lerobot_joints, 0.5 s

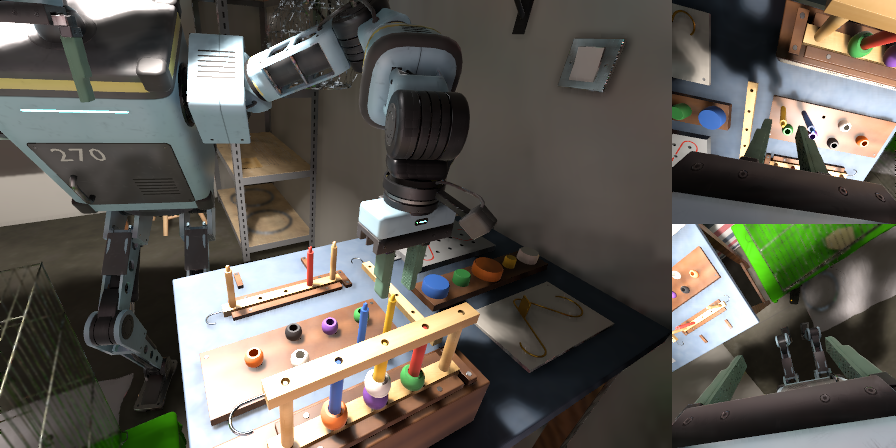R joints 144 1 -66 94 113 -112 101, 362 47 1080, 0 0 -100, 0 -100 0, 110. L joints -10 127 24 81 122 -70 23, 544 499 874, 1 0 -100, 27 -96 0, 34. Torso joints 304. Base. Camera 867 341 1153, -85 19 -48, 18 98 5
{"right_j1.pos": 143.6, "right_j2.pos": 1.5, "right_j3.pos": -65.6, "right_j4.pos": 93.9, "right_j5.pos": 113.2, "right_j6.pos": -111.9, "right_j7.pos": 101.3, "right_grip.pos": 100, "left_j1.pos": -10.4, "left_j2.pos": 127.2, "left_j3.pos": 23.6, "left_j4.pos": 81.1, "left_j5.pos": 121.5, "left_j6.pos": -70.0, "left_j7.pos": 22.8, "left_grip.pos": 31, "t1.pos": 303.8, "forward.pos": 0.0, "left.pos": 0.0, "turn_left.pos": 0.0}

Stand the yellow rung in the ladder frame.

{"right_j1.pos": 143.5, "right_j2.pos": 1.5, "right_j3.pos": -65.6, "right_j4.pos": 93.9, "right_j5.pos": 113.2, "right_j6.pos": -111.9, "right_j7.pos": 101.3, "right_grip.pos": 100, "left_j1.pos": -12.6, "left_j2.pos": 126.6, "left_j3.pos": 23.3, "left_j4.pos": 82.1, "left_j5.pos": 120.4, "left_j6.pos": -67.1, "left_j7.pos": 23.5, "left_grip.pos": 31, "t1.pos": 303.8, "forward.pos": 0.0, "left.pos": -0.2, "turn_left.pos": 0.0}
